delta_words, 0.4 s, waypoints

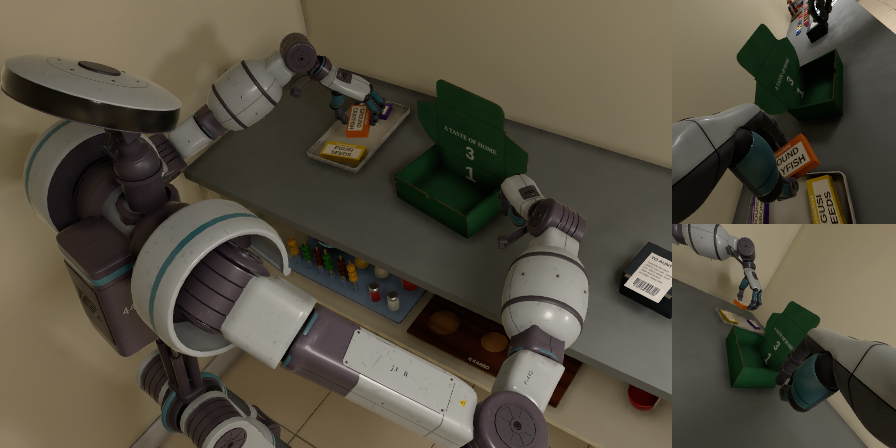R 208 1201 1165, -6 91 42, -14 -42 90, 0, tips 16 51 151, 30 67 154, 5 66 155. L -123 1205 1575, 5 98 17, -99 2 16, 53, tips 22 -21 153, 30 -94 155, 6 -95 154. Base. Camera 2215, -11 71 70, 99 15 0

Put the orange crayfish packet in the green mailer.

R right 1 down 1 tipaway 0 open 1t504523492i499486494m501490495 L right 74 up 2 near 71 tipnear 1 cw 15 close 15t501491499i500506499m500503499 B500500500
